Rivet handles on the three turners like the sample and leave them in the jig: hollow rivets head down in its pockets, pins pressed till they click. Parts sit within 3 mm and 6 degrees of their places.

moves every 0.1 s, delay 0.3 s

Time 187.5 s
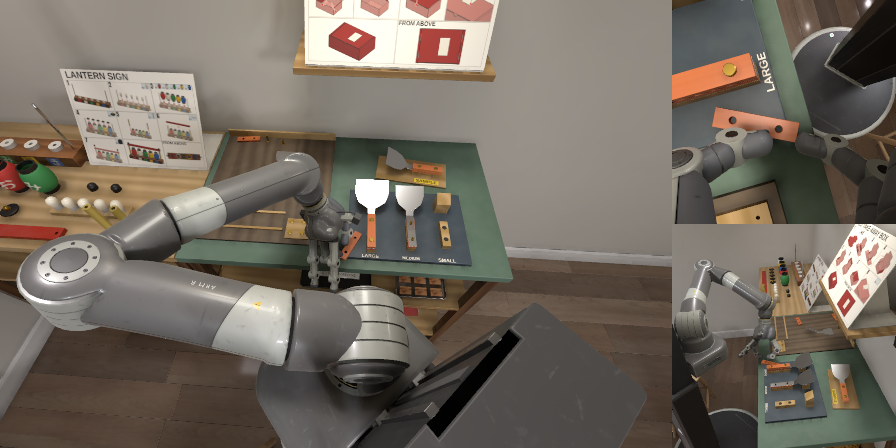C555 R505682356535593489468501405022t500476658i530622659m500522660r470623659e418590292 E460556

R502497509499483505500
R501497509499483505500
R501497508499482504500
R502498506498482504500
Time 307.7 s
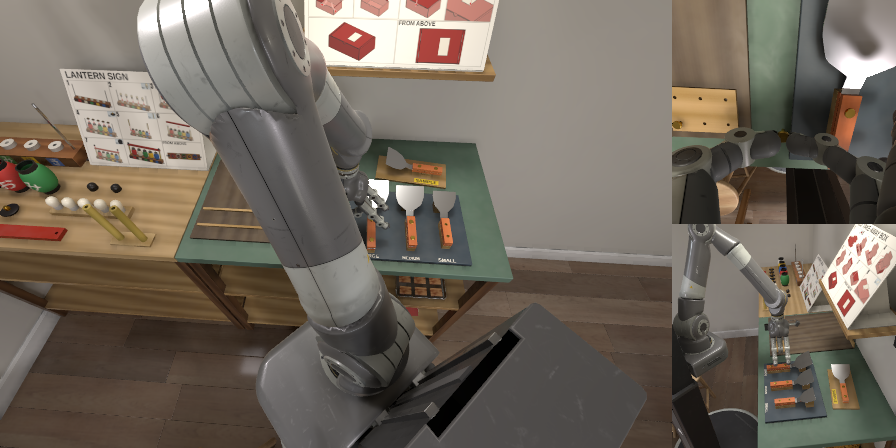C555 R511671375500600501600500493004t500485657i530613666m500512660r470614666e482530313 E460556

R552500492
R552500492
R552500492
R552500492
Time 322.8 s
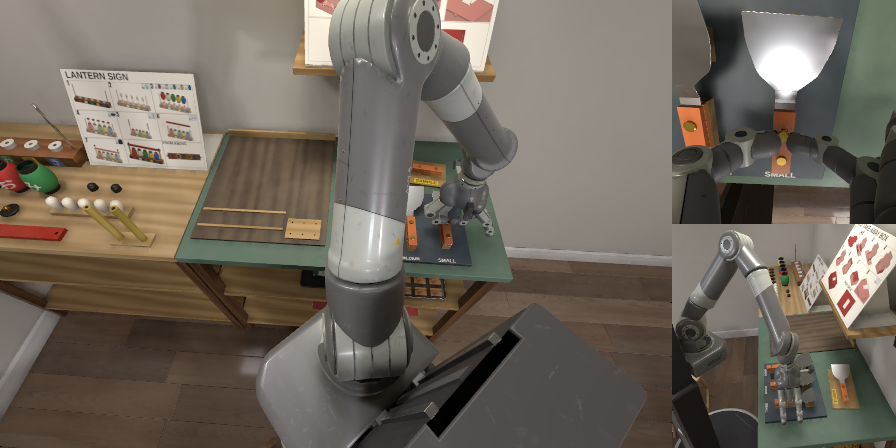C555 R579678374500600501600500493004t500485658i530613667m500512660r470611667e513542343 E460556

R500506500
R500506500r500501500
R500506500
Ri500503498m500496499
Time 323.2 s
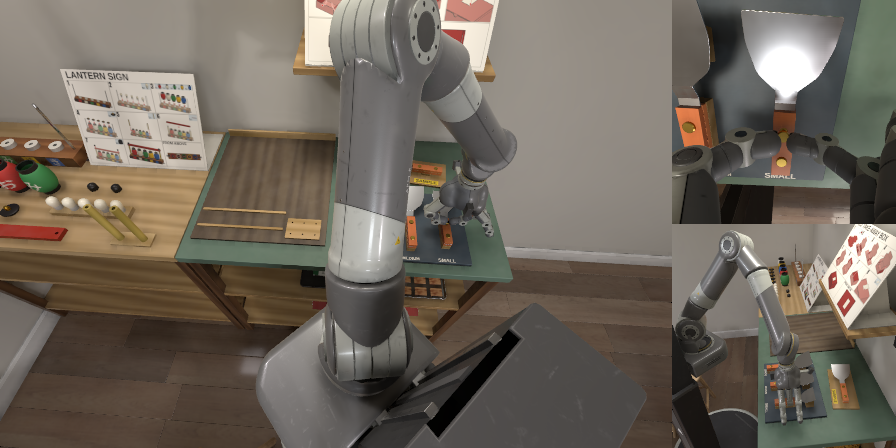C555 R579679374500600501600500493004t500485657i530613667m500513659r470611667e514542343 E460556

R500502500t500501500i500501499m500499500r500499500
Rt500499500i500501500m500501500
R500501500t500497500m500502500
R500500500t500496500i500501499m500503500
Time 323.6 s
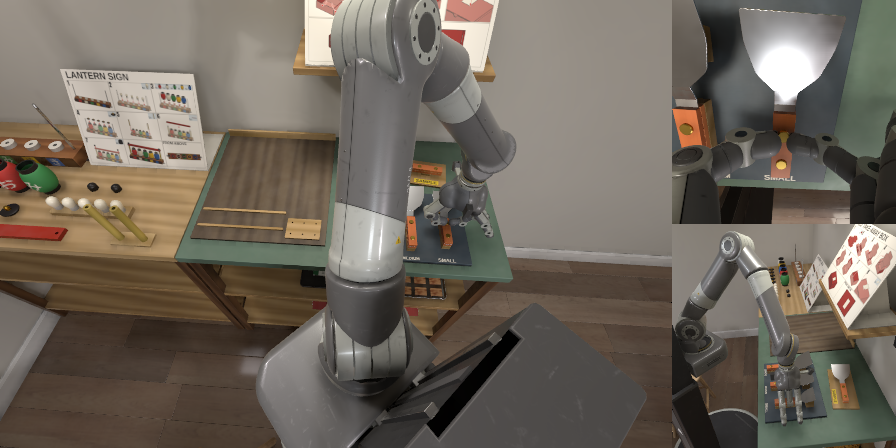C555 R579680374500600501600500493004t500485657i530614666m500513659r470611667e514543343 E460556

R500496500500500498500i500499501
R500492501499500496500i500504498m500502500r500505497
R499493501i500507494r500509494
Rt500499501i500507494m500501501r500510493
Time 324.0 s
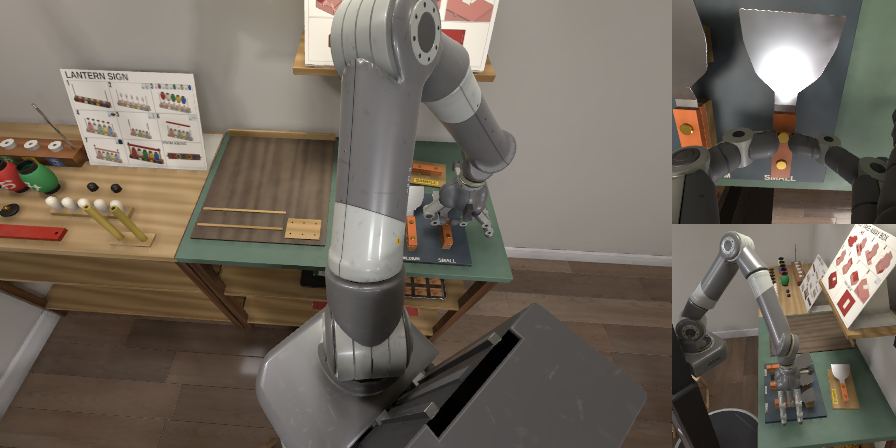C555 R579679374501600501600499493010t500482657i530613666m500515659r470611667e513542343 E460556

Ri500509493r500508494
Ri500509492r500505495
Rt500505500m500496500r500503497
Rm500495500
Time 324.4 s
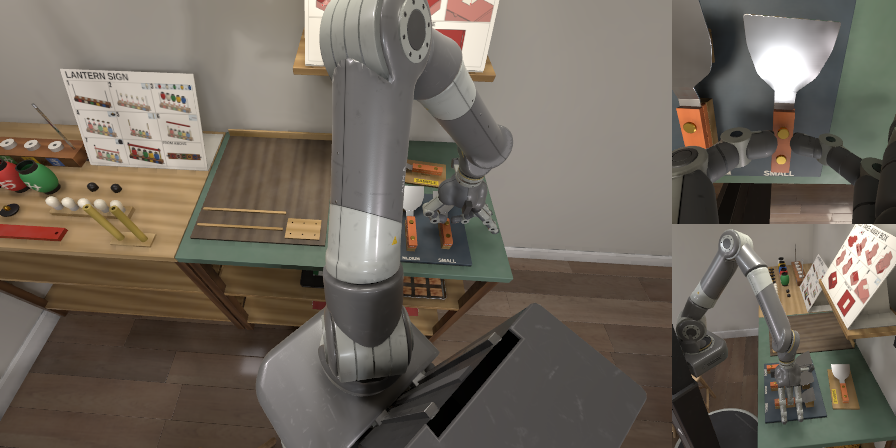C555 R579677374504600500600496493012t500481658i530618663m500516660r470621660e511542342 E460556

Rt500505500m500495500
Rt500504500m500495500
Rt500504500m500495500
Rt500504500m500495500
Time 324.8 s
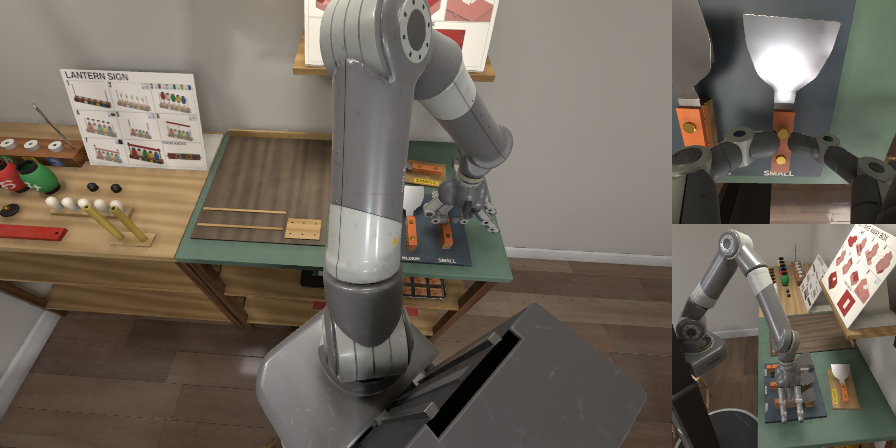C555 R579677374503600500600497493004t500485658i530624657m500512660r470621661e511542342 E460556

R500501500t500504500m500497500
R500505500t500501499i500499501m500497498
R500509499t500502498i500495505m500496497r500501499
R500511499i500493506r500499501
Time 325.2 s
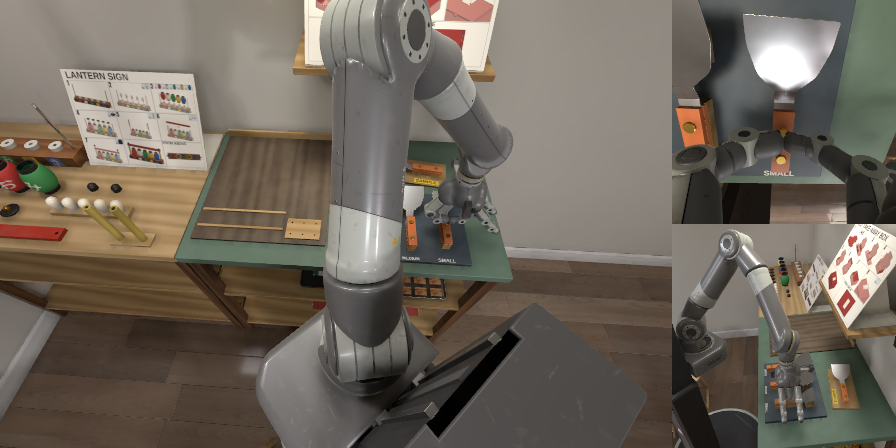C555 R579677374503600500600497493000t500488658i530625657m500509661r470621661e511542342 E460556

R500513499t500504499i500493506m500492497r500498502
R500512500t500506498i500493505m500489495r500496503
Ri500492506m500488495r500494505
Ri500492506r500493505
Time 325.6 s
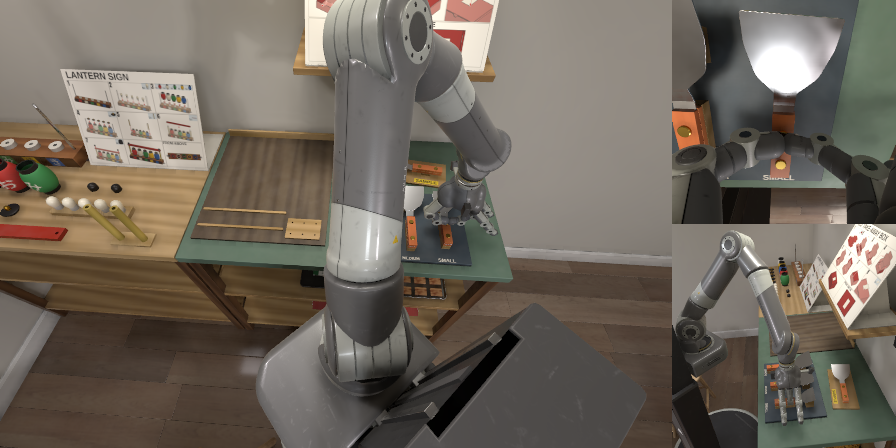C555 R580680375504600500600496493000t500489656i530618663m500508658r470618663e512543344 E460556

Ri500492505r500492505
Ri500492505r500494504
Ri500493504r500493504
R499506499i500494503m500489496r500494504
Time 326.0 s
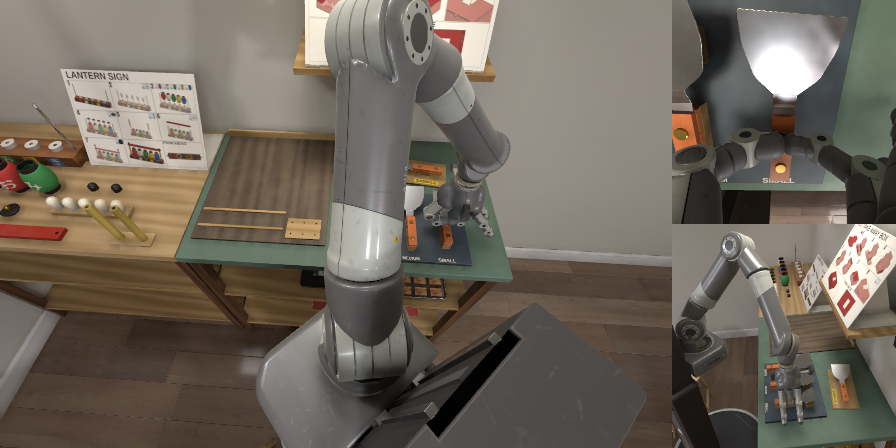C555 R580681375504600500600496493000t500489655i530610669m500508658r470611668e512543345 E460556

R499502499t500502500i500502499m500493498r500501500
R499496499t500496501i500514491m500502500r500513491
R499487499t500492502i500520486m500509502r500517487
R499478499t500496501i500517487m500506501
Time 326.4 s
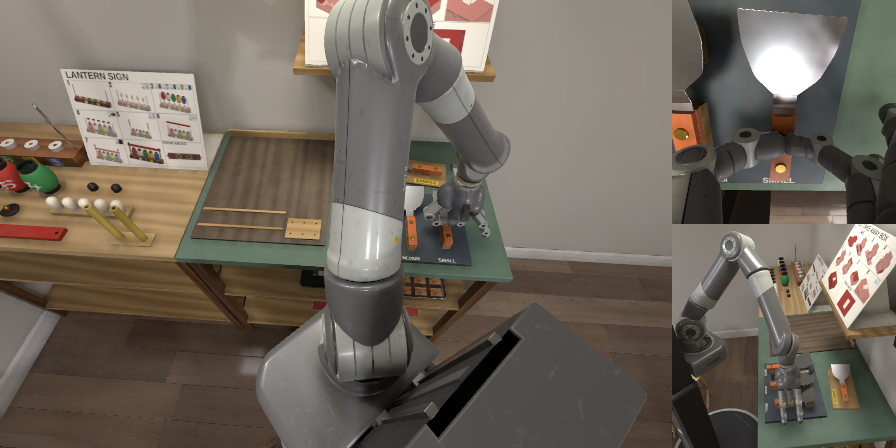C555 R579680374504600500600496493000t500489656i530603673m500507658r470605672e512543344 E460556

R493471497t500489501m500513501r500511491
R487466494t500483502m500518501r500508493
R479463490t500478504m500524507r500508493
R474463488t500479512m500520514r500504497
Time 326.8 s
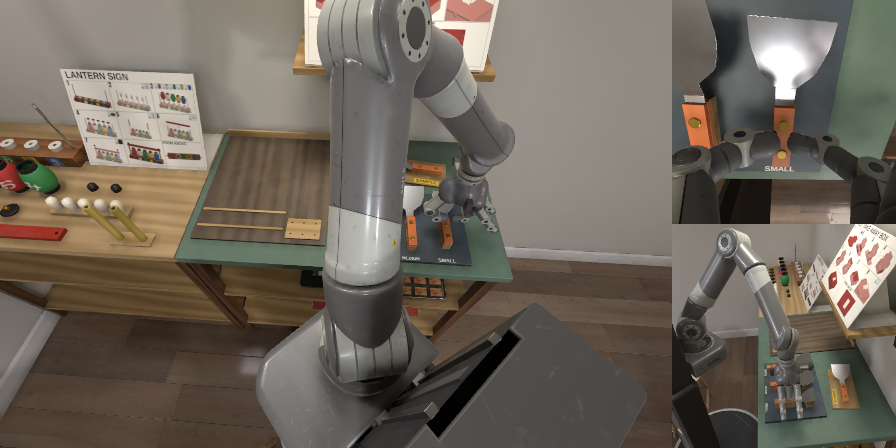C555 R578672373504600500600496493009t500483658i530623659m500515660r470618663e509539338 E460556

R474467488t500483515m500515514e485481456
R477471489m500509509e492484457
R480475491e506484456
R485481493e514487462
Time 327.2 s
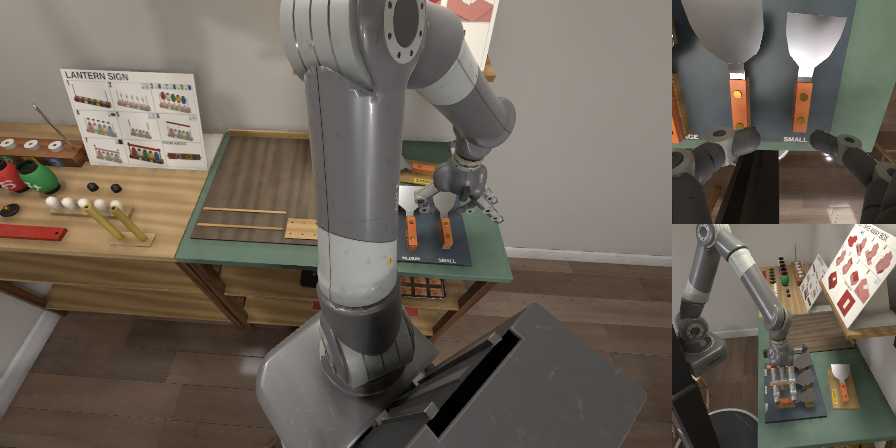C555 R568656369504600501600496493059t500459668i530624657m500541673r470625657e502529319 E460556

R491488495
hold
Rt500500499
Rt500499500
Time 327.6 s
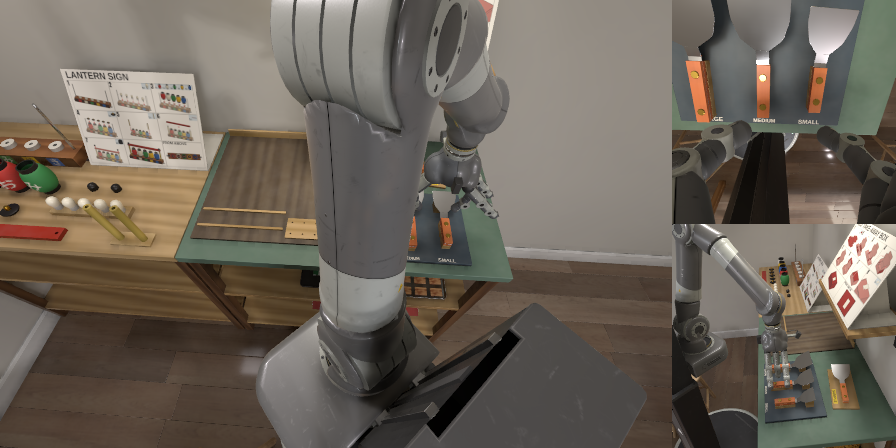C555 R561647366504600500600496493069t500453675i530624657m500546676r470624658e506523302 E460556

Rt500499500
hold
hold
hold
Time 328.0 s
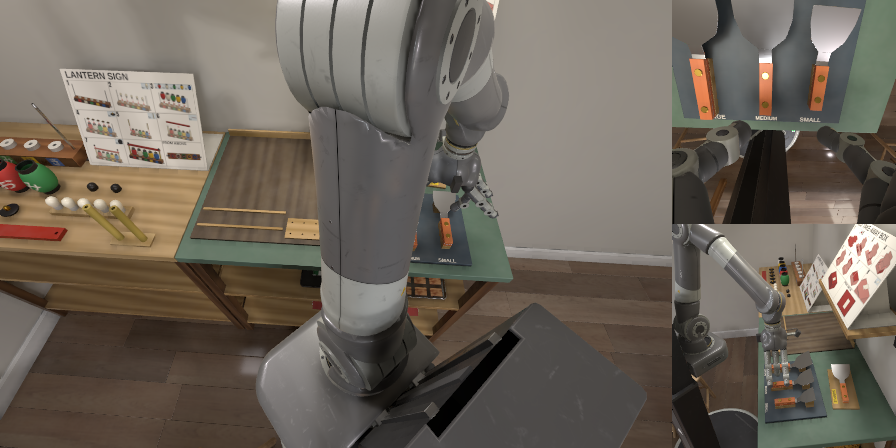C555 R561647366503600500600497493070t500453675i530624657m500546676r470624658e506523302 E460556

hold
hold
hold
hold
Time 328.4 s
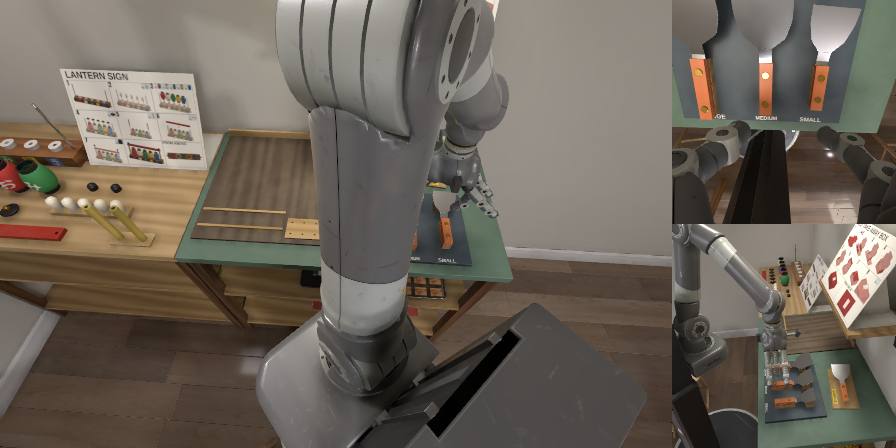C555 R561647366503600500600497493070t500453675i530624657m500546676r470624658e506523302 E460556

hold
hold
hold
hold
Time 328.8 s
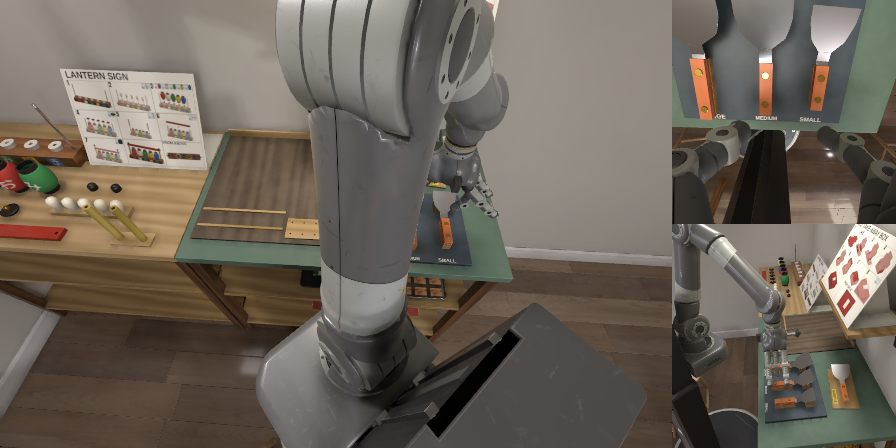C555 R561647366503600500600497493070t500453675i530624657m500546676r470624658e506523302 E460556

done
